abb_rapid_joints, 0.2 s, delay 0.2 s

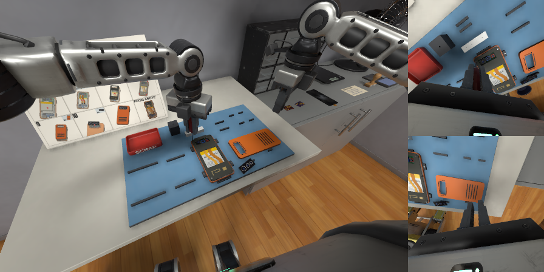R joints 81 67 -67 108 91 -105 9, 407 -328 140, 0 0 -100, 50 -86 0, 11. L joints 98 0 -100 75 100 -82 -142, 444 -68 79, 1 -1 -100, -59 -81 0, 12. Torso joints 383. Base. Head -15 47. Camera 116 -20 405, 65 -17 -74, -26 -97 0
T_ROB_R: MoveAbsJ [81.2,67.5,-67.3,107.6,91.2,-105.0,9.4], vmax, fine, tool0;
T_ROB_R: g_MoveTo 10.7;
T_ROB_L: MoveAbsJ [97.7,0.0,-100.1,75.4,99.9,-81.9,-141.9], vmax, fine, tool0;
T_ROB_L: g_MoveTo 12.1;
Set_torso [382.9];
Set_base [0.0,0.0,0.0];
Set_head [-14.9,47.5];

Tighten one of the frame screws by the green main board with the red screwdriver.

T_ROB_L: MoveAbsJ [98.5,-0.1,-100.3,75.3,100.7,-82.0,-124.5], vmax, fine, tool0;
T_ROB_L: g_MoveTo 0.0;
Set_base [-0.1,-0.1,0.0];
Set_head [-15.0,47.4];
